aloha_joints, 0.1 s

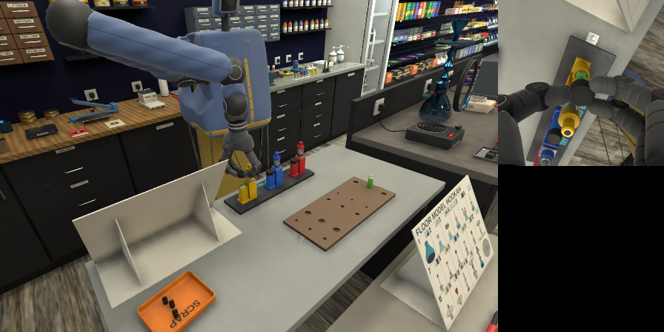R joints 120 42 -122 131 -67 10 -37, 583 -204 134, -1 1 -100, -85 -53 0, 19, tips 0 -23 157, 15 18 160, -15 20 160. Torso joints 688. Base. Camera 1379 -538 640, -80 37 -48, 44 89 -5
[2.102, 0.726, -2.137, 2.278, -1.170, 0.175, -0.653, 0.13, 0.000, -0.023, 0.157, 0.015, 0.018, 0.160, -0.015, 0.020, 0.160, 0.688, 0.000, 0.000, 0.000]

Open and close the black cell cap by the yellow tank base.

[2.087, 0.716, -2.142, 2.277, -1.171, 0.156, -0.639, 0.03, 0.000, -0.017, 0.155, 0.015, 0.012, 0.157, -0.015, 0.012, 0.156, 0.688, 0.000, 0.000, 0.000]
